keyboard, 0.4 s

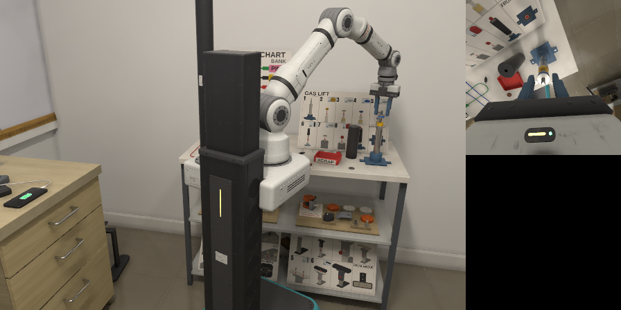R 635 379 1577, -1 100 0, 80 1 -60, 36. Base. Camera 606, 0 34 94, 100 0 0

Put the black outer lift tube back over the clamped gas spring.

> a1 r26 w1 z28
